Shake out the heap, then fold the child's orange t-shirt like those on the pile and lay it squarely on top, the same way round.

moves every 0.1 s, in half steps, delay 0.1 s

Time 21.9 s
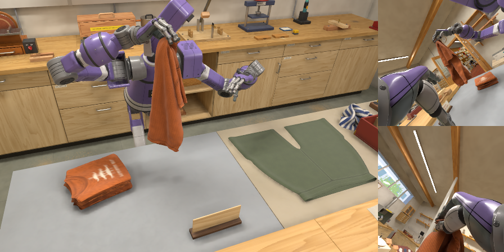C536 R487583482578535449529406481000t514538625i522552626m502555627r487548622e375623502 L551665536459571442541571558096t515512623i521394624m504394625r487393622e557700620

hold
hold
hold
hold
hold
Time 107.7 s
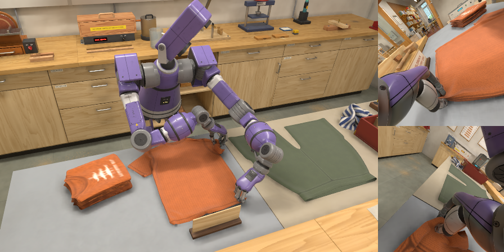C536 R538729526500600501597500526008t515535625i521557626m504559626r488556622e449702491 L557730439498600499581502558008t515466624i521445625m504442625r488446622e563680521

R495504496t500506499i500493499m500494499r500494499 L498506497t500496500i500505500m500504501r500506500
R495504496t500507499i500493499m500494499r500494500 L498506497t499495500i500505500m500504500r500506499
R496504498t500503500m500494500 Lt499494500i500505499m500505500
R496506498i500493498m500494499r500496500 Lt500493500i500505499m500505500
Ri499497499m500493499 Lt500497499m500505500
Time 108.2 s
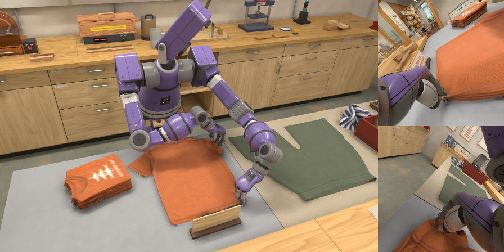C536 R537729526500600501597500526002t515537626i522553626m503555627r488549622e448702491 L557730439498600499581502558000t515464626i521449626m504448625r488453621e562679521

R499504498t501506498i499496498m501496498 Lt500493498i499502499m500501499
Rt502522492i498487495m501493496 Lt501477491i498511495m500505497
R499506498t505538482i498477490m502488493 Lt504461482i497520491m501509495
Rt507548472i497471485m501484491 Lt506452472i497527486m501513493
Li497527485
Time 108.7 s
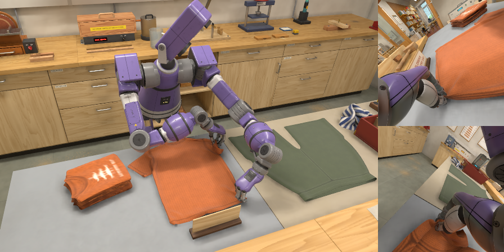C536 R537729526500600501597500526000t515537626i521551626m506553626r488547622e448702491 L557730439498600499581502558000t516462625i521450626m505451625r488453621e562679521

Lt506453472
Rm498485492
Li496528485
hold
Rt508548472
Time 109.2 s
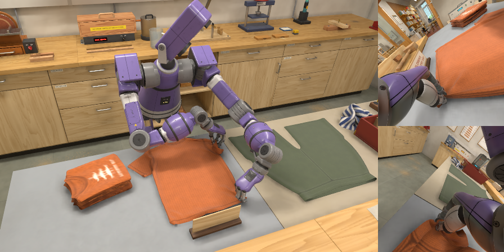C536 R537729526500600501597500526000t513538625i521551626m501552626r488547621e448702491 L557730439498600499581502558000t516461625i522449626m504452625r488453621e562679521

Ri496472485
Rm504485492
hold
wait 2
R500502500
R499496498 L498502501
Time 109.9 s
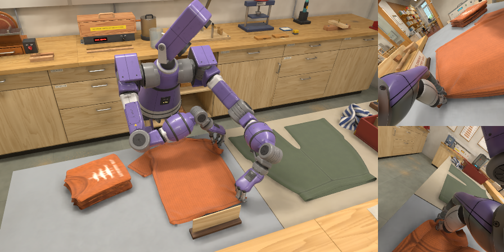C536 R537729526500600501597500526000t514539625i522551626m505553626r488547622e448702491 L557730439498600499581502558000t516461625i522449626m504452625r488453621e562679521

R499486498 L498498501
R496478498 L497494500
R493474498500500497500 L496490498t506454472
R489474496 L495486496499502498500
R485472494502498496500 L495486496500502497500
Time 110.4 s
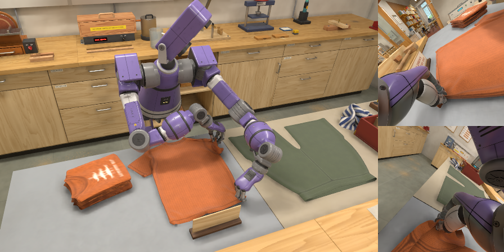C536 R535724525501600501597499526000t514539625i522551626m505553626r488547622e448701490 L556728439498600499581502558000t516460625i522449626m504452624r488453621e562679521

R479472493502496496500 L492486496500504497500
R475472491502498496500 L488486497502504499500
R471472489502498493500 L484486495503504498500
R467476487502496493500 L482488493502504496500
R463478485502496493500 L482490493502504496500
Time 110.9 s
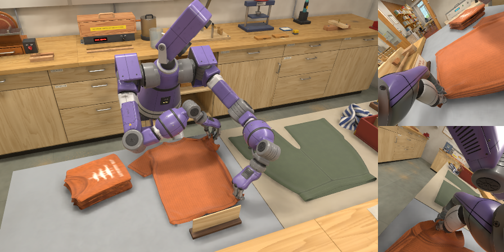C536 R529717523506600502596493528000t514539625i522551626m505553626r488547622e442699487 L553724437501600501583499555000t516460625i522449626m504452625r488453621e561677519

R461480485504496492500 L481490492502506496500
R457482483504496489500 L478490492502506496500
R453488481504496489500 L475492491502506496500
R450492481503496490500 L475494491502508496500
R450496481503496490500 L475496491504508495500
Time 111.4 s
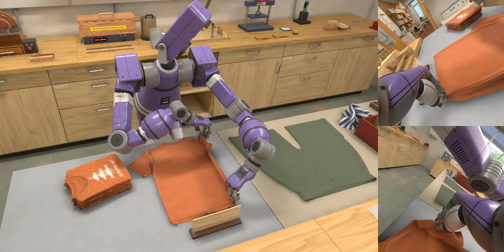C536 R517712518516599506593483531000t514539625i522551626m505553626r488547622e423699485 L547722435505600502586494550000t516460625i522449626m504452625r488453621e557674515

R451502482504496489500 L475500491504506495500
R454506483505496491500 L475502491502506496500
R457510483504496492500 L478502492502506496500
R457514483504496492500 L481504492502506496500
R461518485504496492500 L479508493502506496500
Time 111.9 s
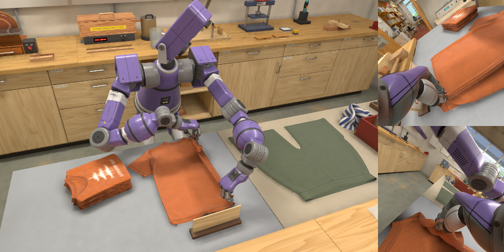C536 R506713514524597509591475534000t514539625i522551626m505553626r488547622e407699488 L542722433509600504589490545000t515459625i522449626m504451625r488453621e552672512

R466522486504496492500 L482510493502506496500
R470524488502498493500 L486510495
R474526490501498494500 L489510496502504499500
R479526493502498496500 L490512497
R485526494502498496500 L491510495500502497500
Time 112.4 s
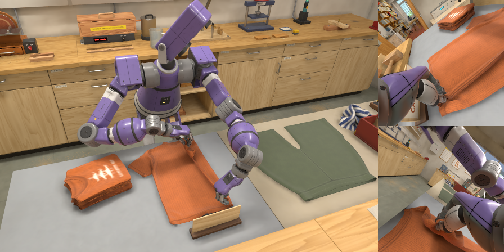C536 R498719511530595512588468536000t514539625i522551626m505553626r488547622e392698494 L538725432512599505590487541000t515459625i522449626m504451625r488453621e545669508

R488526494 L495512496
R490524497 L496510498
R494524499 L497512500
R497522500 L499510498502502499500e471476489
R499512498 Le474476490
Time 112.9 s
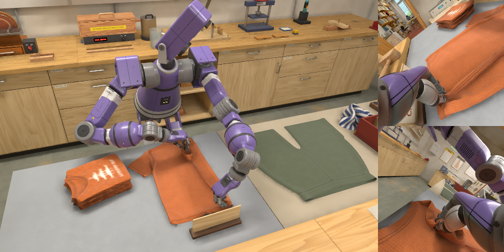C536 R495726511531594513587466536000t514539625i522551626m505553626r488547622e388698498 L536728432513599505591486540000t515459625i522449626m504451625r488453621e542668507

R499504498 L502500499
hold
hold
hold
R497498500498500504500t507546472 L497498500500498503500t506457473r500499500e519512508
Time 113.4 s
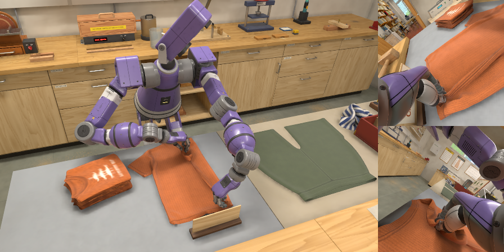C536 R495727510531594513587467536000t514539625i522551626m505553626r488547622e387698498 L536728431513599506591485540000t515459625i522449626m504451625r488453621e539665505

R497496500496500508500t505534483i497483492m499492495r499506501 L496498498498496504500t504470484i497517492m500504497r499493501e526516510
R496496498495500509500t502506496i499504499m499507498r499514501 L496498498498496504500t501497496i498497498m500488500r499485501
R494496495495502509500t501485499i500518499m500512498r500523500 L493496498498496504500t500518500i499482500m500481501r499476502
R491496495496502511500t502481499i499520499m501515499 L492498496t501522500i499479499m501484500r500483500
R492496496496500511500t501481500i499518499m500514500r501511499 L492498496498496504500t501522501i500481499m500486500r501489499
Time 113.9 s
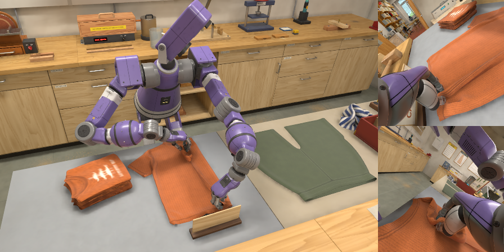C536 R493726510523597509590475536021t515529624i522565625m504565624r487568622e389697496 L535727431510599505590489543022t515471624i521434626m504435625r486431623e543668507

R489498496496502511500t500492500i499507500m500508500 L490498497498496504500t500509500i500493499m500493500
R486500495497502510500t500499501m500502501 L492500499498494504500t500502500i500499500
R481500492496504508500i500499501 L488498497498494504500i500502501
R480498490496504508500 L485498494498492504500
R477500490498504507500i500499500 L485500494500492503500t500499500
